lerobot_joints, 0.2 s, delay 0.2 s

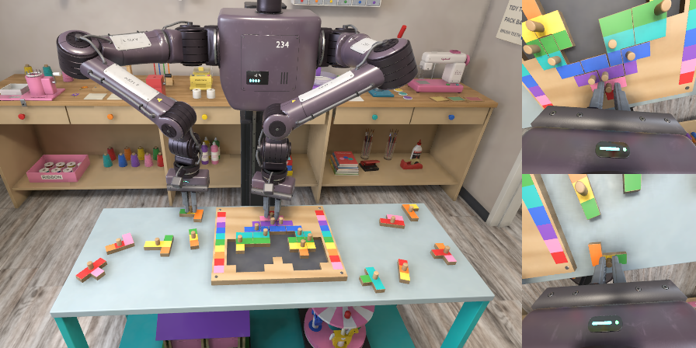R joints 97 59 -126 128 -63 -15 -22, 324 -231 28, 0 0 -100, -7 -100 0, 10. L joints 98 8 -120 106 -61 0 -14, 366 1 35, -1 0 -100, -33 -94 0, 17. Torso joints 709. Base. Camera 1133 -96 651, -84 7 -53, 6 100 3
{"right_j1.pos": 97.2, "right_j2.pos": 59.0, "right_j3.pos": -126.2, "right_j4.pos": 128.1, "right_j5.pos": -63.4, "right_j6.pos": -15.4, "right_j7.pos": -21.7, "right_grip.pos": 10, "left_j1.pos": 97.6, "left_j2.pos": 8.4, "left_j3.pos": -119.6, "left_j4.pos": 105.9, "left_j5.pos": -60.6, "left_j6.pos": -0.1, "left_j7.pos": -14.1, "left_grip.pos": 16, "t1.pos": 709.0, "forward.pos": 0.0, "left.pos": 0.0, "turn_left.pos": 0.0}

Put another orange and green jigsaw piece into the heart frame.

{"right_j1.pos": 100.2, "right_j2.pos": 58.3, "right_j3.pos": -123.1, "right_j4.pos": 130.6, "right_j5.pos": -67.6, "right_j6.pos": -11.7, "right_j7.pos": -15.6, "right_grip.pos": 0, "left_j1.pos": 99.5, "left_j2.pos": 9.7, "left_j3.pos": -118.2, "left_j4.pos": 107.7, "left_j5.pos": -61.9, "left_j6.pos": 1.4, "left_j7.pos": -13.7, "left_grip.pos": 22, "t1.pos": 709.0, "forward.pos": 0.1, "left.pos": 0.2, "turn_left.pos": 0.0}
